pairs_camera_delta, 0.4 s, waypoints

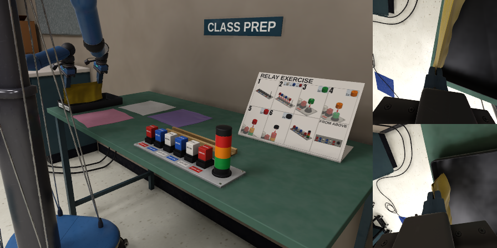R -562 -278 1793, -25 81 53, 65 54 -53, 2. L -710 -233 1658, -24 81 53, 65 54 -53, 2. Base. Camera 436, 1 -95 -31

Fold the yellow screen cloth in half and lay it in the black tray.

R: position x=+20 y=+26 z=-13 rotation rx=+2.0 ry=-0.5 rz=+1.6 grip=-1 | L: position x=+20 y=+27 z=-13 rotation rx=+1.7 ry=-0.5 rz=+1.7 grip=-2 | base forward=+0 left=+0 turn_left=+0.0
